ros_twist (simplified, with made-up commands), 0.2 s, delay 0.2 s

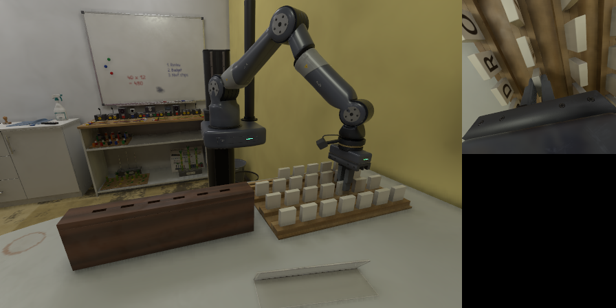R 519 294 50, -1 0 -100, -100 -8 1, 12. Base. Camera 1018 -149 359, -93 17 -32, 19 98 -3

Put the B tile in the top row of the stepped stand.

twist: {linear: {x: 0.004, y: -0.022, z: 0.141}, angular: {x: 0.00, y: 0.00, z: 0.00}}
gripper: {position: 0.000}
cmd_vel: {linear: {x: 0.000, y: 0.000}, angular: {z: 0.00}}
